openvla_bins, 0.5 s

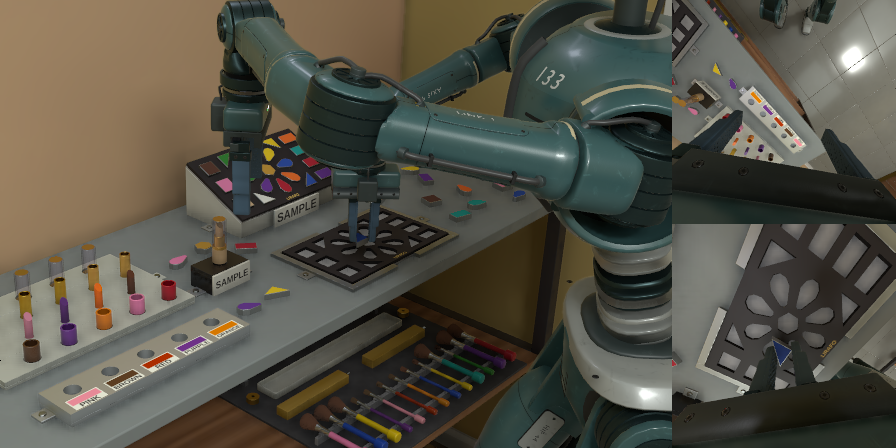R 45 16 1863, -4 91 42, 100 1 8, 21. L -112 -49 1403, -4 91 42, -6 42 -91, 110. Base. Camera 1672, 3 -91 -42

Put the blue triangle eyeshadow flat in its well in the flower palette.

128 128 128 128 128 128 44 128 128 128 128 128 128 255 57 93 128
